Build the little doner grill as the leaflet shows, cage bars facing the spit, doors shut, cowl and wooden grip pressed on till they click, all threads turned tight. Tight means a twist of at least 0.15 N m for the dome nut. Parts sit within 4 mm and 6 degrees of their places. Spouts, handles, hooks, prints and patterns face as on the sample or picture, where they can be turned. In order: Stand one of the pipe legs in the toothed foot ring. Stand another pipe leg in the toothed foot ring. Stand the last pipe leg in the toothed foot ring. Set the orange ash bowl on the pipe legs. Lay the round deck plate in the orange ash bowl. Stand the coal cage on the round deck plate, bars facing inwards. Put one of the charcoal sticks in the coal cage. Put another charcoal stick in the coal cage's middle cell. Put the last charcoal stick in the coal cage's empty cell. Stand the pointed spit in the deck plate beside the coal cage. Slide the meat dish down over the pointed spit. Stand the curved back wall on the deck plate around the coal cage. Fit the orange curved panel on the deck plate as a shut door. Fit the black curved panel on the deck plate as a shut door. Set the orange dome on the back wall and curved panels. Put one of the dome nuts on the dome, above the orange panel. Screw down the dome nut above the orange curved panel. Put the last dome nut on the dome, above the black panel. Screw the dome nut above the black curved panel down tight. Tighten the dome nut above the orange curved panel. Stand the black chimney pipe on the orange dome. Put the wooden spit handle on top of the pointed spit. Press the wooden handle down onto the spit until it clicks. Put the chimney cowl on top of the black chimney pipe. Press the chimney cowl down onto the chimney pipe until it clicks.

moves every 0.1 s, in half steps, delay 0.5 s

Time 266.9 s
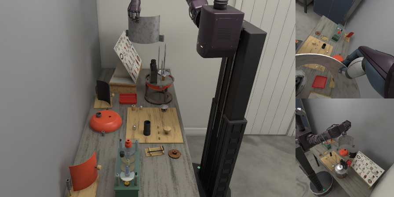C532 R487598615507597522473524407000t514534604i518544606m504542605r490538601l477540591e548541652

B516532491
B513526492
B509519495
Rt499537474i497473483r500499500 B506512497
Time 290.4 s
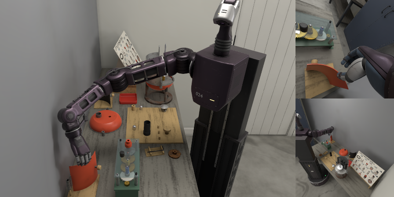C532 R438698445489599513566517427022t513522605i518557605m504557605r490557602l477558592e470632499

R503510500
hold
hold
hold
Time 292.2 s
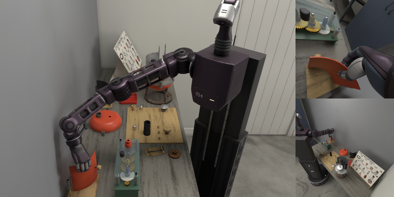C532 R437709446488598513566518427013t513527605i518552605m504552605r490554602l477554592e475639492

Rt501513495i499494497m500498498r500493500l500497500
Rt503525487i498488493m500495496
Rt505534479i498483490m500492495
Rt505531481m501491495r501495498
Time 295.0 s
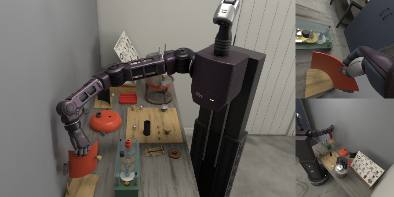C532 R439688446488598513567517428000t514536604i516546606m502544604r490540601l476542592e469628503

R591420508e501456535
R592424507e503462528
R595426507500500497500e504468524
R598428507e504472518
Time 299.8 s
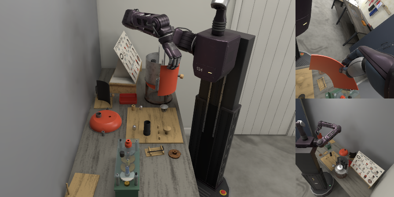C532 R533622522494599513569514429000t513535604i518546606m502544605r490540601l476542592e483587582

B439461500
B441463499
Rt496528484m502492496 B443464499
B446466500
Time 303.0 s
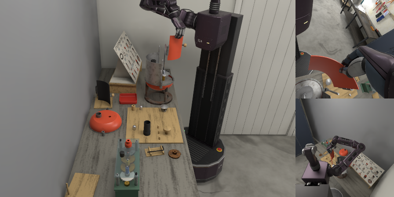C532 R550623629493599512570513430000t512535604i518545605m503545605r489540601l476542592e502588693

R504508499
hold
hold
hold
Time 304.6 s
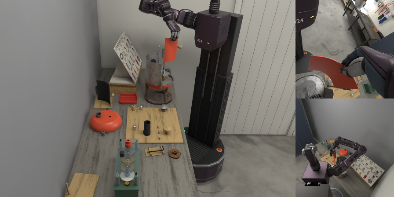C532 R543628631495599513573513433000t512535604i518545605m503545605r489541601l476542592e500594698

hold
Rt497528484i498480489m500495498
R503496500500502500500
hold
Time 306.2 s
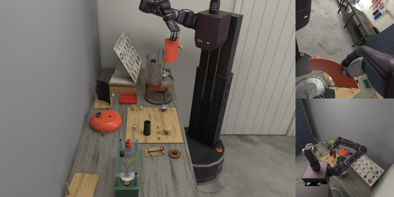C532 R544628631498599514567512426000t512534604i518544605m504545605r489541601l476542592e500594700

hold
R503500500500500503500
R503504500
R506508500
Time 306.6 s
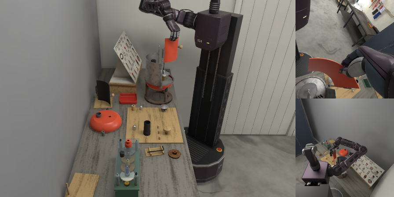C532 R544628631498599514566511426000t512534604i518544605m504545605r489541601l476542592e500594700

R506510500500502500500
R504510501
R503510500
R504510501
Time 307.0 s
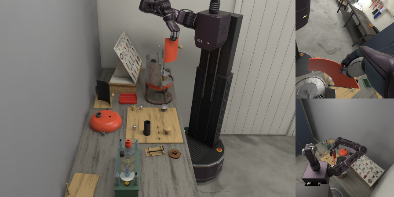C532 R543628631497599514566512426000t512534604i518544605m503545605r489541601l476542592e500594700

R506510500t499528485m501493497r501496498e501498504
R506508500
R504508499
R503508500m500495497
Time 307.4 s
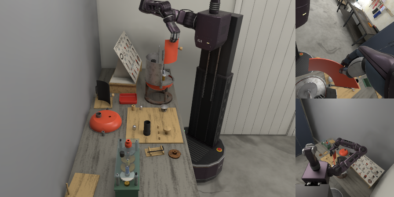C532 R544630632497599513565512425000t512534604i518544605m503545605r489541601l476542592e500595700

R503510500
R501510499
R501510499
R501510499
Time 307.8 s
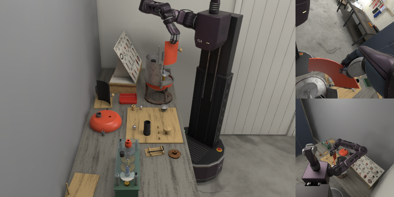C532 R544633632497599513565512425000t512534604i518544605m504544605r489541601l476542592e500595700

R501510499
R503508497t500529484i498482490
R504508499
R503506500
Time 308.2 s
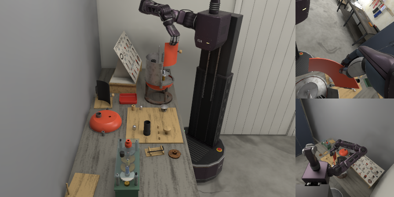C532 R544635632497599514565512425000t512534604i518544605m504545605r489541601l476542592e500596700

hold
Ri499481490
hold
hold
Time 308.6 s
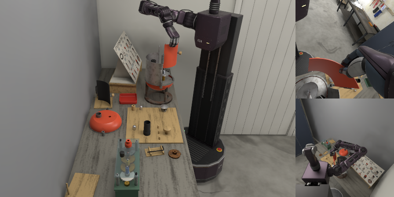C532 R544638631497599513565512425000t512534604i518544605m504545605r489541601l476542592e499598700

R504508499500498500500
R504522499501498501500
R503530497503496500500
R501530499
R501534499
R503542500
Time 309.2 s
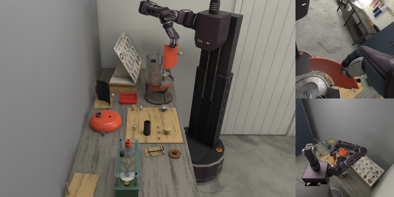C532 R543639631497599514565512425000t512534604i517544605m504545605r489541601l476542592e499598701

R503546500
R501546499e499516499
R503548500e499516499
R504550499t501528485r501495497e497520497
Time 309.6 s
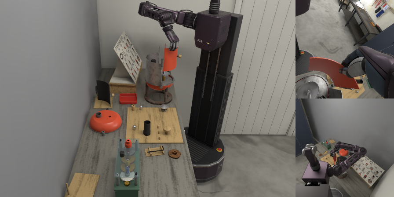C532 R543644631497599515567513427000t512535604i517545605m504545605r489541601l476542592e499601700

R504548499e497524497
R503546500e499520499
R503536500
R503526500r501497498
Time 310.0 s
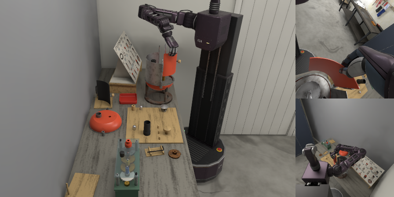C532 R543654631497599515567513427000t512534604i517545605m504545605r489541601l476542592e498605699

R503516500501498501500
R501510501501496501500
R500504503500494500500
R500502506500492500500
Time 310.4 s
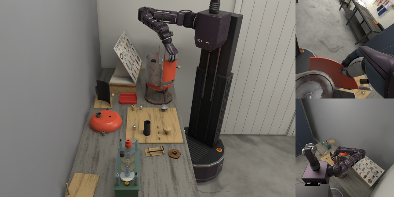C532 R543664631497599515567513427000t512534604i517544605m504544605r489540600l476542592e498609698

R500498506500492500500
R500498503500492500500
R501498501
hold
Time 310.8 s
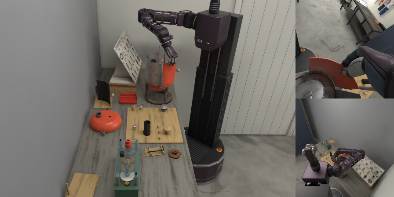C532 R543669632497599515568513428000t512534604i517544605m504545605r489540600l476542592e497611698

hold
R503498500t500515494i500490496m500497499r501498499
Rt500501500i500499500m500499500r500499500
Rt500498500i500502500m500502500r500502500l500502500
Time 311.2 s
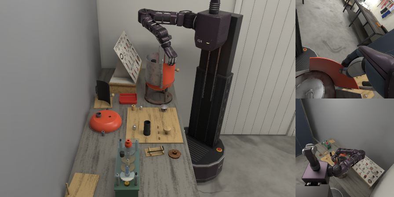C532 R543669632497599515571513431000t512534604i517545605m504545605r489540600l476542592e497612699

Rt499496500i500504500m500504500r499505500l499504500
Rt499490499i500510499m500511499r498512501l499512500
Rt500489499i500512499m500511500r500510501l500514500
Rt500493500i500507500m499507500r501510501
R504500499l501506500
Rr501504501l501503500
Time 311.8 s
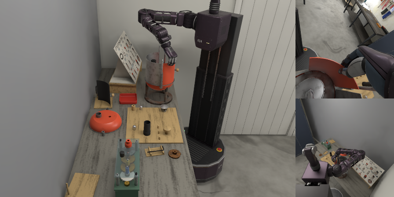C532 R543669633496599515572513432001t513532605i518546605m504545605r489541600l477542592e497612699

hold
hold
R503490500
R503478500
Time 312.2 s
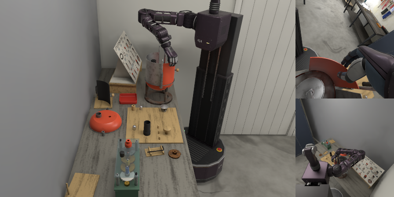C532 R543669633496599515572513432022t512522604i518557605m504556605r489553601l476556592e497612699

R503460500
R501448499499500501500
R489444500497504503500
R472448500497510503500
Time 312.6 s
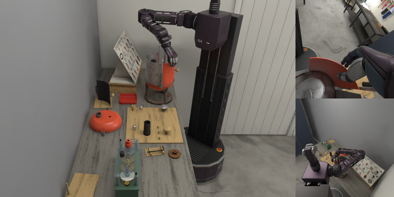C532 R543669633496599515572513432022t512522605i518557605m503557605r490557602l477559592e497612698

R439462504493518504500
R411478504490526507500e513498561
R393494506489532509500e514506565
R388504505487534510500e516508558
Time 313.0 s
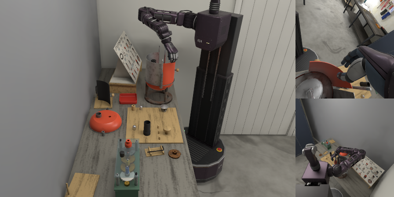C532 R543661633496599514572513432022t512522605i518557605m503557605r490557602l477559592e498609699

R388514505489536511500
R388520502489536511500
R390524500489538511500
R391530499490538513500
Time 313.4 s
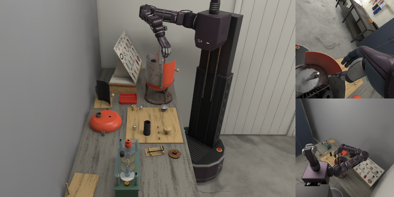C532 R529654633494599509561511421022t512522605i518557605m503557605r490557602l477559592e499607708

R393536497490538513500
R394540496492538511500
R395544497492538511500
R398548495493538513500
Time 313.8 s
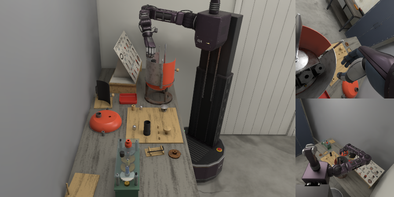C532 R505657634489599503539507408022t512522605i518557605m503557605r490557602l477559592e502609718

R400554493492538514500
R402556490492538514500
R405560490493540513500e486514455
R407564489493540513500
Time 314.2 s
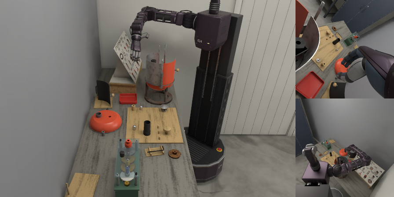C532 R483664634483598501513503401022t512522605i518557605m503557605r490557602l477559592e502612720

R411568487493538513500
R415572489494538511500
R425570487494536511500
R438566486496534513500
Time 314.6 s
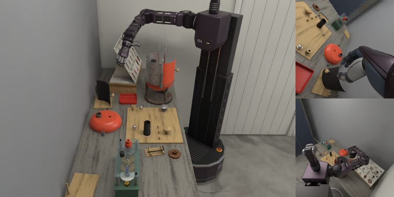C532 R461675633475597501486498401022t512522605i518557605m503557605r490557602l477559592e501616715

R460554489497526508500
R480536492497516506500
R494518494499508504500
R500506497
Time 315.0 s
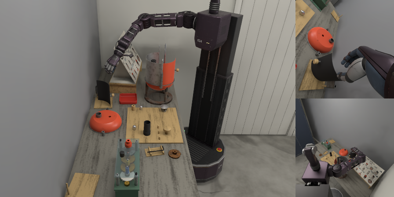C532 R443689632469595505460492409022t512522605i518557605m503557605r490557602l477559592e498621704

hold
hold
hold
hold
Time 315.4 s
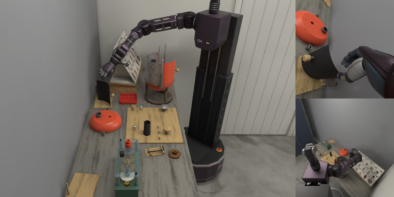C532 R434699630465593509447488416022t512522605i518557605m503557605r490557602l477559592e499630693

hold
R504496499
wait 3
R501514499
R501528499
R501540499
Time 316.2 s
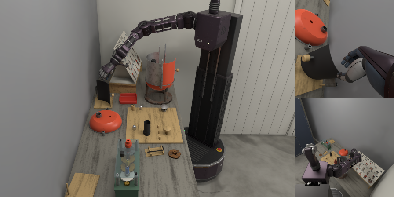C532 R434699630465593509446488417022t512522605i518557605m503557605r490557602l477559592e499631692

R500542500
R501538499
R503530500
R504518501
hold
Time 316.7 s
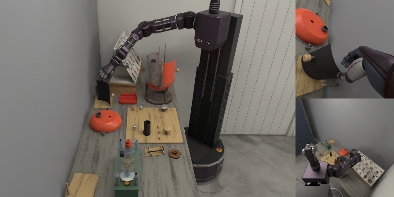C532 R434702630465593509446488417022t512522605i518557605m503557605r490557602l477559592e499632691

R503498500499500499500
hold
hold
hold
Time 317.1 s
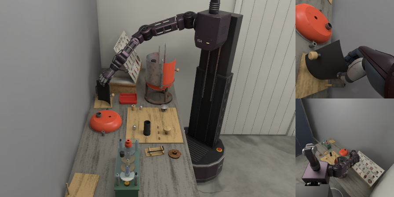C532 R434710629465593509446488417022t512522605i518557605m503557605r490557602l477559592e501637687

Rt500506500i500496500m500496500r500495500l500495500
hold
Rt500505500i500496500m500496500r500495500l500495500
Rt500505500i500496500m500496500r500495500l500495500
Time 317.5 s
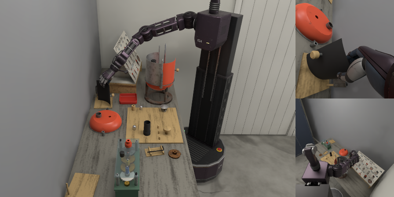C532 R434711629465593509446488417022t512522605i518557605m503557605r490557602l477559592e501638686

Rt500505500i500496500m500496500r500495500l500495500
Rt500505500i500496500m500495500r500494500l500495500
Rt500505500i500495500m500495500r500494500l500495500
Rt500501500i500495500m500495500r500495500l501500500
Ri500495500m500495500r500499499l501501500
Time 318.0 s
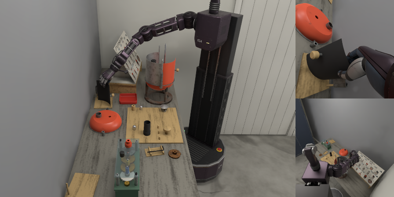C532 R434711629465593509446488417013t512527605i518553605m503553605r490552602l477554592e501638686

Rt500504499m500499500r500498499l500499500
Rt502518493i499494497m500498498r501496498l500499500
Rt504531485i499488493m500494496l500498499
Rt506537477i499483490m501491494r501494497l501497499
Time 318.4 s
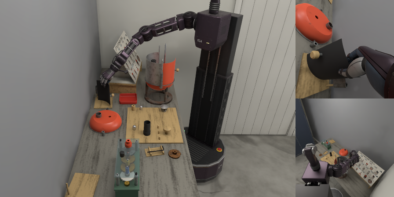C532 R434711629465593509446488417004t512531605i518548605m503547605r489546603l476548592e501638686

Rt505535479m501491495l500497499
Rr501493497
Ri499481490r501494498
Rm500491495r501495498
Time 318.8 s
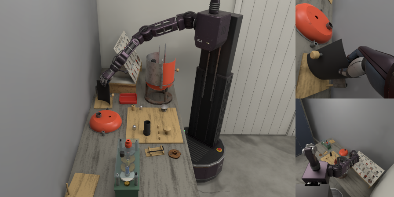C532 R434711629465593509446488417000t512533605i517544605m503545605r489545603l477548592e501638686

hold
hold
hold
hold
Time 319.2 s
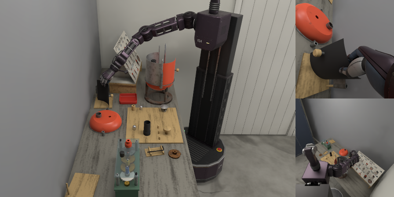C532 R434711629465593509446488416000t513535604i517545605m504544604r490544602l477546591e501638686

R504496501
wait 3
R503486500
R503476500
R503464500
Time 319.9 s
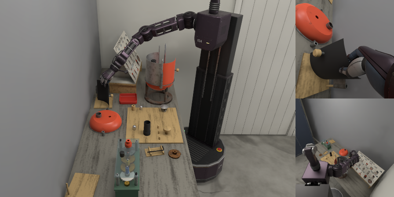C532 R434711629465593509446488417000t513535604i518545605m502544604r490544602l477546591e501638686

R504458501t502527486i499483492m502493496r500497499
R506454500
R506458500t502530483i499481490m502492496
R506468500t503533480i500478488m501491495r501496498
R503476500
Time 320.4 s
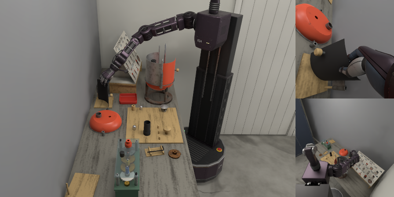C532 R434709629465593509446488417000t513535604i518545605m502544604r490543602l477546591e500637687

R504484501i499479488
Rt502532480
hold
hold
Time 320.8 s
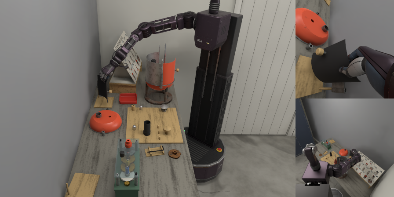C532 R434701630465593509446488417000t513536604i516546605m504544604r490542602l477546591e499632691

R504484499
R504470499
R503454500e496472513
R506444503e496466518
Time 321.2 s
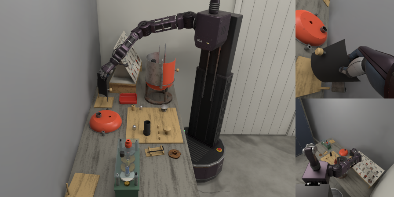C532 R434699630466593509446488417000t514536604i517546605m504544604r490542602l477546591e499631693

R511430500500490500500e494458523
R518420499501480501500
R528410497501472501500
R538402498500468500500
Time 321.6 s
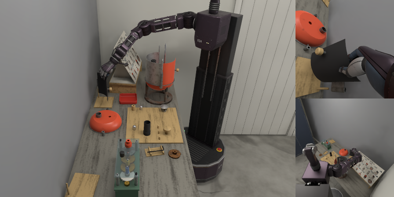C532 R434696629465593509446488417000t514536604i517546605m504544604r490542602l477546591e499630693

R547400498500466500500
R549396496500464500500t501531481i499478488r500497499
R551398494500462500500
R554396494500462500500
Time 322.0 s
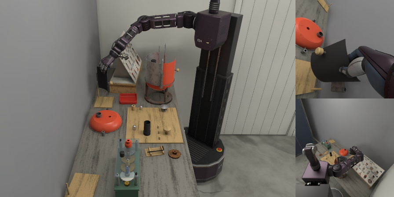C532 R435684629465593507452488413000t514536604i517546605m504544604r490543602l477546591e498622698

R554398494500462500500
R554398494500462500500
R554398494500462500500e504470507
R555400496500462500500
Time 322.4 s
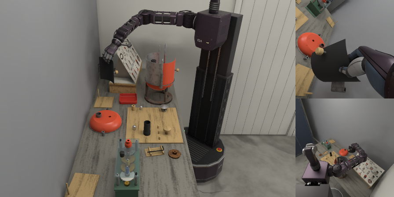C532 R443665629464593499473488405000t514536604i517546605m504544604r490543602l477546591e499614707

R554404494501464499500
R551408494500466497500
R545418494499470499500t500531481
R540428497500474500500
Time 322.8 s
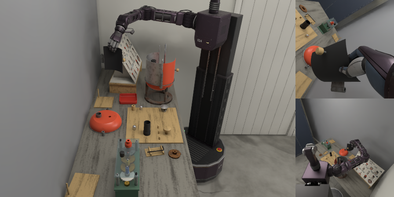C532 R453645627465593490499488401000t514536604i517546605m504544604r490543602l477546591e500609712

R533442496500478500500
R528450497500482500500
R523464497500486500500
R516474499500492500500
